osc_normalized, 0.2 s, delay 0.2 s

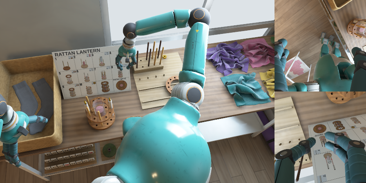R 417 -287 250, 3 16 -99, 74 66 13, 18, tips 0 -18 145, 12 17 147, -12 17 147. L 327 273 496, 0 -1 -100, 27 -96 1, 126, tips 0 75 145, 12 -74 147, -12 -74 147. Base. Camera -57 245 1162, 30 -42 -85, -78 -63 4

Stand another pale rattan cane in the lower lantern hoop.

[-0.054, -0.279, -0.002, 0.002, 0.004, -0.111, 0.71, 0.000, 0.000, 0.000, 0.000, 0.000, 0.000, 0.000, 0.000, 0.000, 0.000, 0.000, 0.000, 0.000, 0.000, 0.000, -1.00, 0.000, 0.000, 0.000, 0.000, 0.000, 0.000, 0.000, 0.000, 0.000, 0.000, 0.000, 0.000]
